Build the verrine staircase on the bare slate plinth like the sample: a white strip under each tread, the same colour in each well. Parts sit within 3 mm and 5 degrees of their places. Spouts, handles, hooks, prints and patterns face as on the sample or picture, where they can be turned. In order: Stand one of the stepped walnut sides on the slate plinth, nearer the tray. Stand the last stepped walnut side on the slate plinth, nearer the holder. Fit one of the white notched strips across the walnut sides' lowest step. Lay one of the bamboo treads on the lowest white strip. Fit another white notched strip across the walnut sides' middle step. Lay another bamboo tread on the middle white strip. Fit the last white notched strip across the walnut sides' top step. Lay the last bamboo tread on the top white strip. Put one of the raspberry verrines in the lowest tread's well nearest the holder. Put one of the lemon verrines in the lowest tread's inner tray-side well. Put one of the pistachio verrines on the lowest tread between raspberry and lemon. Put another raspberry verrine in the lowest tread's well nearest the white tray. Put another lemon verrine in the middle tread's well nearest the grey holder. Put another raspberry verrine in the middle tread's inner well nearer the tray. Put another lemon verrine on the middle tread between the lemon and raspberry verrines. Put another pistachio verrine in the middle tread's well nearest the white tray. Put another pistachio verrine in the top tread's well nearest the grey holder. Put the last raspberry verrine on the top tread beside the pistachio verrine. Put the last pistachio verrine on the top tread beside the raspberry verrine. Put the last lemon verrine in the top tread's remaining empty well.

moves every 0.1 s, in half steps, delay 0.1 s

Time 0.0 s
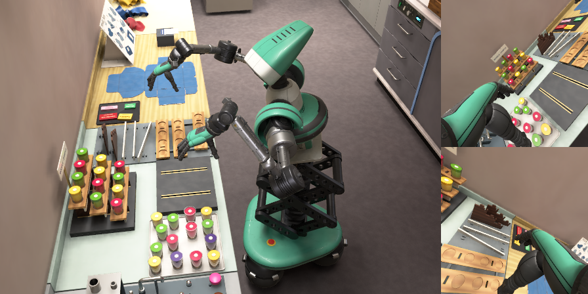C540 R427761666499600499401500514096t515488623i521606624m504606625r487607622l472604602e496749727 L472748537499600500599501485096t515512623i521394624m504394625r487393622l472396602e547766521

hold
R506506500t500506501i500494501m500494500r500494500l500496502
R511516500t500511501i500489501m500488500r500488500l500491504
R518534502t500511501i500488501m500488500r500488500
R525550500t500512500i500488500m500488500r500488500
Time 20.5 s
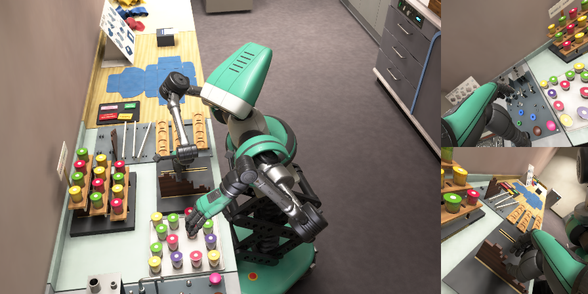C540 R448790565492600503473495596021t515529624i521565625m504565625r487565621l473566609e447727619 L483748461499600500597501525096t515512623i521394624m504394625r487393622l472396602e558765476

R453456541501474499500e501460558
R441464552501466499500e494466573
R437476556501464499500e485480582
R436484557501462499500e481492586
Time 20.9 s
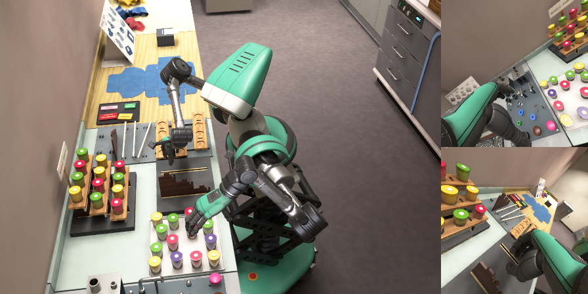C540 R437782576493600502452495588020t515529624i521564626m504564626r487565622l473567609e446720634 L483748461499600500597501525096t515512623i521394624m504394625r487393622l472396602e558766476

R434490559501462499500
R434494559501462499500
R434500559501462499500
R436502557501462499500
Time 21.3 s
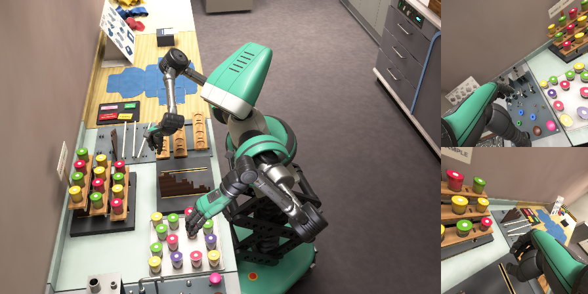C540 R423781588495600500429496570020t515529624i521564626m504564626r487565622l473567609e443721653 L483748461499600500597501525096t515512623i521394624m504394625r487393622l472396602e558765476

R436502557501462499500
R434502559500462500500
R436502560500462500500e510528593
R436502560501462499500e517528592
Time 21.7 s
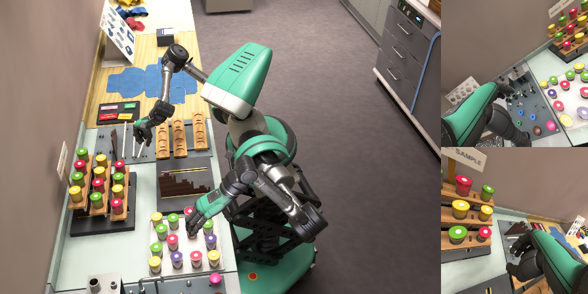C540 R411782599496600499414497551020t515529624i521564626m504564626r487565622l473567609e443726669 L483748461499600500597501525096t515512623i521394624m504394625r487393622l472396602e558765476

R434502559503462500500
R434504559503462500500
R436504560501462499500
R436504560500462500500
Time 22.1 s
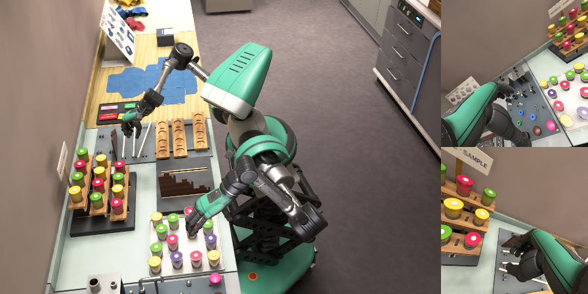C540 R396783613498600499402498521020t515529624i521564626m504564626r487565622l473567609e448735690 L483748461499600500597501525096t515512623i521394624m504394625r487393622l472396602e558766476

R434504559500462500500
R434504559501462499500
R437504559501462499500
R437506559501462499500
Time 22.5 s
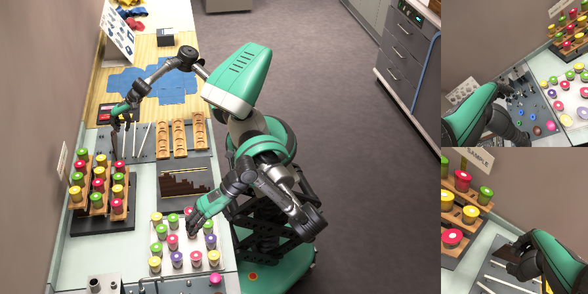C540 R383783626499600498400499493020t515529624i521564626m504564626r487565622l473567609e453744701 L483748461499600500597501525096t515512623i521394624m504394625r487393622l472396602e558766476

R436512557501460499500e514524523
R441514552500464500500e508518514
R460514536500476500500e504510507
R479514521500486500500e501508504
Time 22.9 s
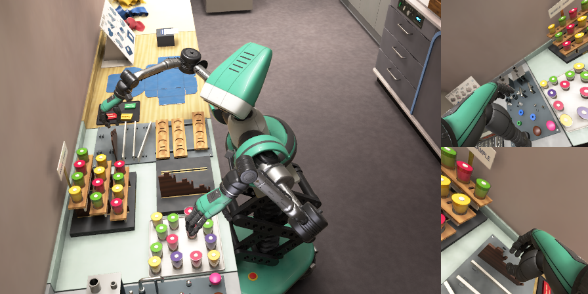C540 R371786636500600498405500469020t515529624i521564626m504564626r487565622l473567609e455748704 L483748461499600500597501525096t515512623i521394624m504394625r487393622l472396602e558766476

R491510508
hold
R500502500
hold
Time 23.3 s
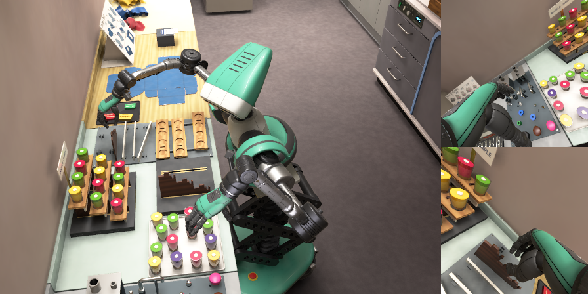C540 R370788637500600498406500467020t515529624i521564626m504564626r487565622l473567609e455749704 L483748461499600500597501525096t515512623i521394624m504394625r487393622l472396602e558766476

hold
hold
R501510499
R501524499503500500500
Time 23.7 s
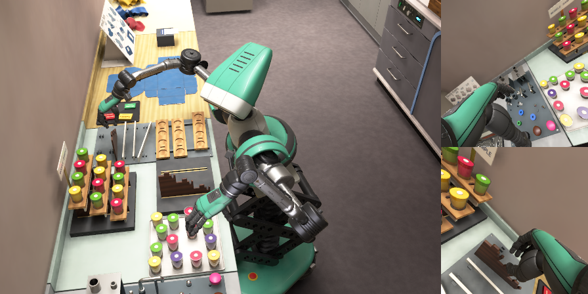C540 R370788637500600498406500467020t515529624i521564626m504564626r487565622l473567609e455749704 L483748461499600500597501525096t515512623i521394624m504394625r487393622l472396602e558765476

R500544500
R500558500
R501566501
R500564500t500503500i500496500m500497500r500497500l500497500
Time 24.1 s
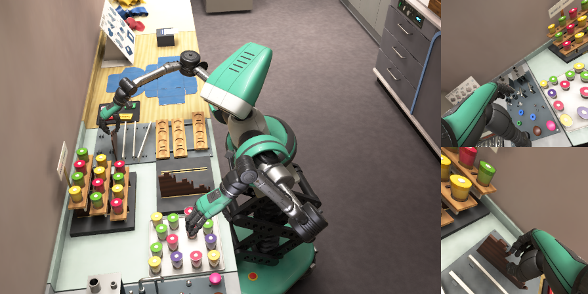C540 R370800637500600500406500467020t515529624i521564626m504564626r487565622l473567609e454753705 L483748461499600500597501525096t515512623i521394624m504394625r487393622l472396602e558766476

R500546500t500505500i500494500m500495500r500494500l500495500
R500524500t500505500i500494500m500494500l500495500
Rt500505500i500494500m500494500r500494500l500495500
R501502501t500505500i500494500m500494500r500494500l500495500
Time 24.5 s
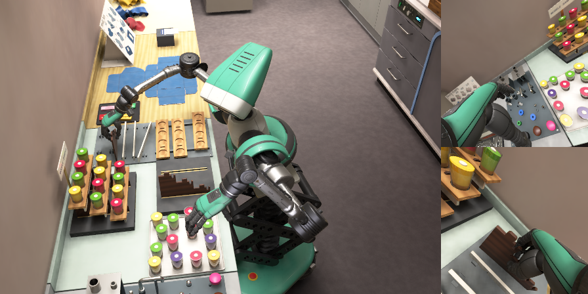C540 R370806637500600499406500467009t515535624i521558626m504558626r487559622l473561609e454754705 L483748461499600500597501525096t515512623i521394624m504394625r487393622l472396602e558766476

Rt500505500i500493500m500494500r500494500l500495500
R500500500t499500500i500498500m500494500r500494500l500494500
Rt500504498i499495498m500499499r500494500l500493500
Rt501511496i499493496m500499498
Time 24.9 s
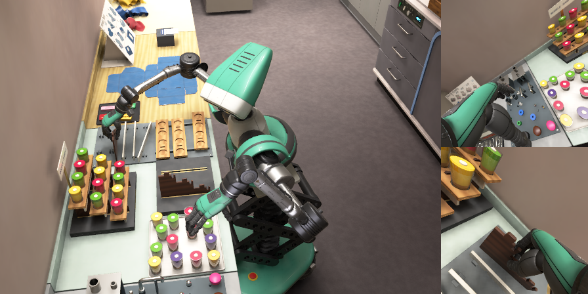C540 R370806637500600499406500467004t515535625i521554627m504553626r487552622l472555610e454754705 L483748461499600500597501525096t515512623i521394624m504394625r487393622l472396602e558765476

Rt502519493i499493496m500499497
Rr501498499
R500496500i500490496m500497499r501496498l500499500
R501478499t501515495
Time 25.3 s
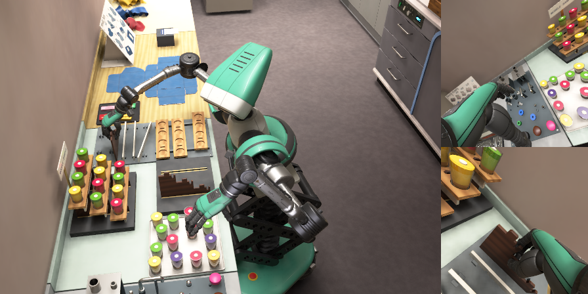C540 R370807637500600499406500467001t516538624i521556626m504553624r487550622l472551609e454754705 L483748461499600500597501525096t515512623i521394624m504394625r487393622l472396602e558766476

R503460500
R507458499500504500500
R514464494499508501500
R530466485500518503500e507484501
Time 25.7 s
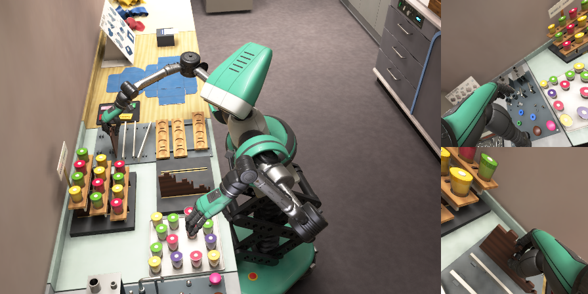C540 R372799637500600499405500469001t516538624i522555626m504553625r487549622l472550610e455753705 L483748461499600500597501525096t515512623i521394624m504394625r487393622l472396602e558765476

R545468478501530504500
R558474471500536506500
R564482468500538506500
R564488471501538504500
